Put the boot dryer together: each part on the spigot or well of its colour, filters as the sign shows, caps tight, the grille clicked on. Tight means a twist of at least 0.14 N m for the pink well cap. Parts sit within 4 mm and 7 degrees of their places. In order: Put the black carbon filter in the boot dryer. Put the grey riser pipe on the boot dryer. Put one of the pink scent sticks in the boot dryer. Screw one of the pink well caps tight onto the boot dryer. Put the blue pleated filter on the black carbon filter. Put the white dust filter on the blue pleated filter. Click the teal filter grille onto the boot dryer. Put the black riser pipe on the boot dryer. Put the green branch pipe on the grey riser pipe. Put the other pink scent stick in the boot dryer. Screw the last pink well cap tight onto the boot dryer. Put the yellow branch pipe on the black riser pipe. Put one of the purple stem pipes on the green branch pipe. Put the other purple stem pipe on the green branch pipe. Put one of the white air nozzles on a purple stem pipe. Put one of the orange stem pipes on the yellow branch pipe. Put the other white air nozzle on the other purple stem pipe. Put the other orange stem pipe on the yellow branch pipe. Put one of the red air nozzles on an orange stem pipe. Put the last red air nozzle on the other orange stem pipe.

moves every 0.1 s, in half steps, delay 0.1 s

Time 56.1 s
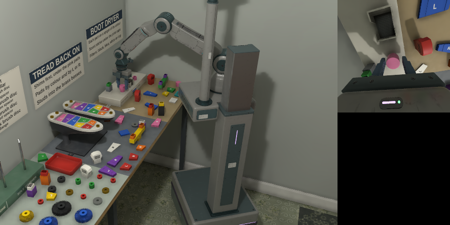C531 R436773772500600501592500461047e499658745

R500500500500388500500
R500498500500388500500
R500500500500388500500
R502500500500388500500
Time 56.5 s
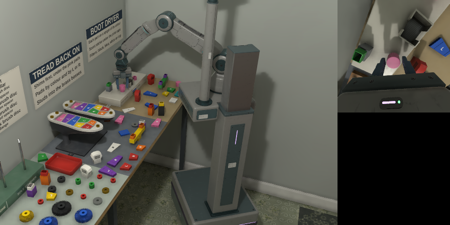C531 R436772772500600501593500538047e501658752

R502500500500386500500
R500498500500386500500
R500500500500388500500
R500500500500388500500
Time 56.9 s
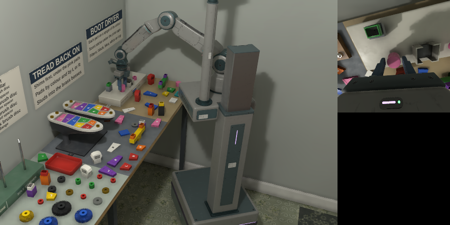C531 R436772772500600501537499593047e504659759

R502500500500388500500
R500500500500388500500
R500500500500388500500
R500500502502388500500
